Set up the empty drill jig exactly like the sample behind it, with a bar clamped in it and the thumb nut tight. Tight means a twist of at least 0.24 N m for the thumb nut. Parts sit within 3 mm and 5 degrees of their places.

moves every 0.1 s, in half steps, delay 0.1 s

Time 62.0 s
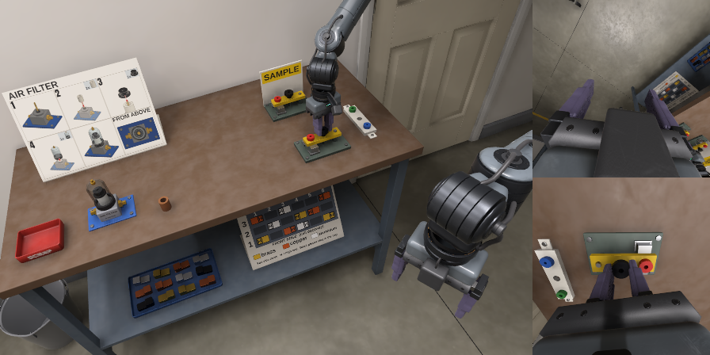C547 R526706488500600500408501460029e576588525 L550654324500600500423500564094e622611377

R500500500500584502500
R500500500500540500500
R500500500500510500500
hold
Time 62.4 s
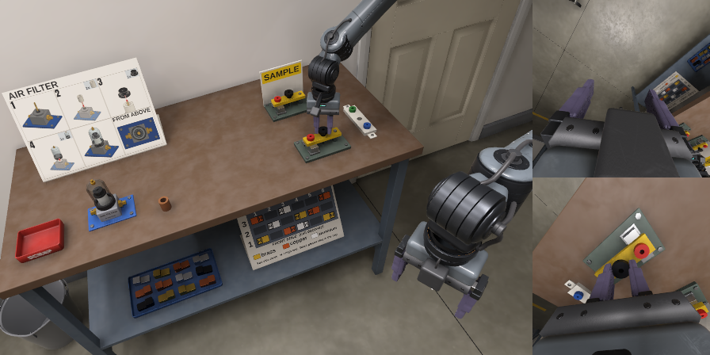C547 R526706487501600500402501519029e588592511 L550654323500600500423500564094e622611377

hold
R500500500500500502510
hold
hold
hold
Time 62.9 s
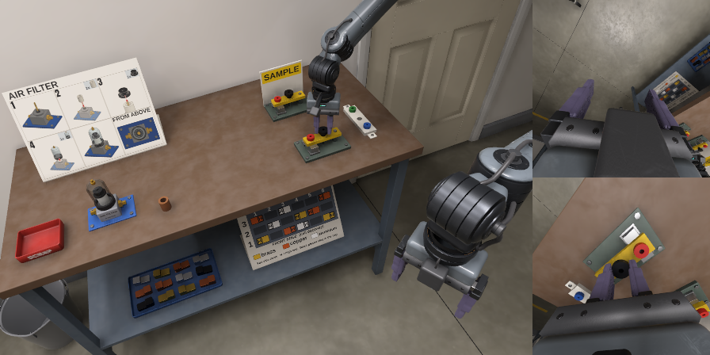C547 R526706487500600500402500519029e588592511 L550654324500600500423500564094e622611377

hold
hold
R498500498500474500500
R498500498500428500500e453486562
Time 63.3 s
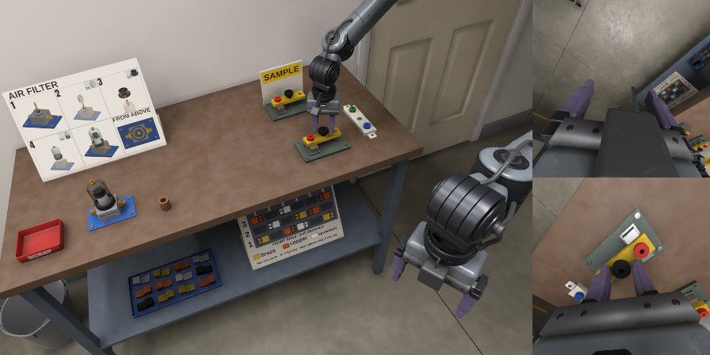C547 R526706487500600500402500519039e588591512 L550654324500600500423500564094e622611377

R498500502500398500500
R500500502500390500500
R502500498500388498500e411474570
R500500498500388498500
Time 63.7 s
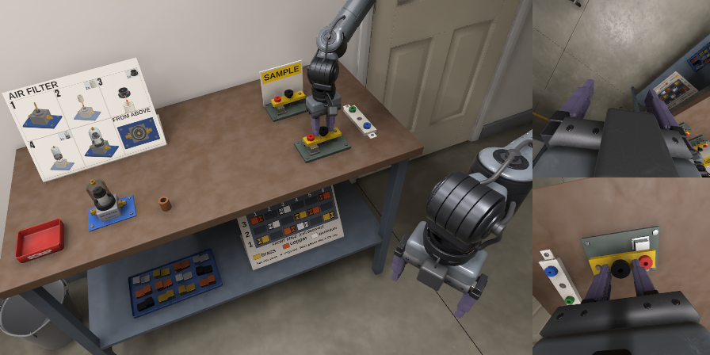C547 R526706487500600500412500453039e575587526 L550654324500600500423500564094e622611377

R500500502500390500500
R502500500500390500500e399474539
R500500498500388500500
R498498498500388500500
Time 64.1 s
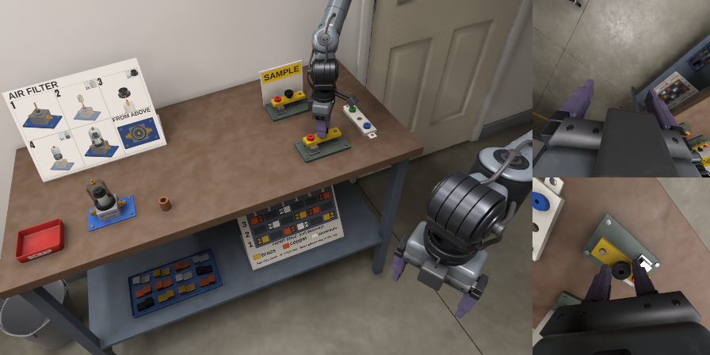C547 R526706487500600500478500403039e554582537 L550654324500600500423500564094e622611377

R502500500500390498500
R500500500500390498500
R498500500500390500500
R500500500500390500500
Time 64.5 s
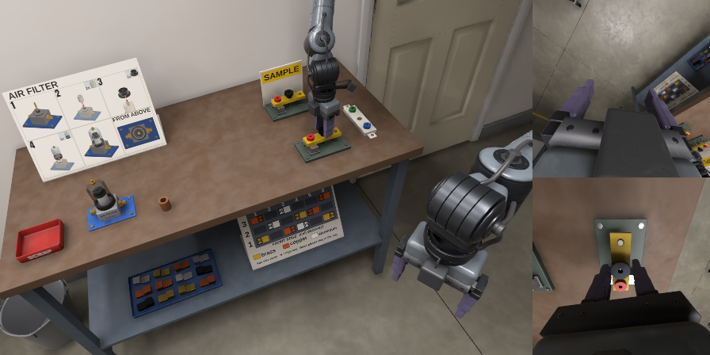C547 R526706487500600500559500419039e533577539 L550654324500600500423500564094e622611377

R502500500500390500500
R500500498500388500500
R500500500500388500500
R500500500500390500500
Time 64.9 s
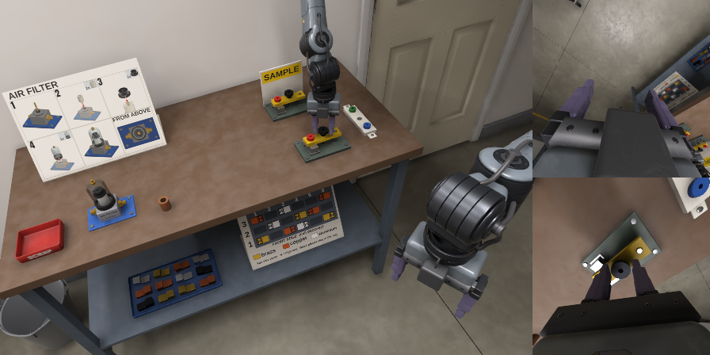C547 R526706487500600500600500492039e518575536 L550654324500600500423500564094e622611377

R502500500500390500500
R500500498500388500500
R500498500500388500500
R500500500500388500500
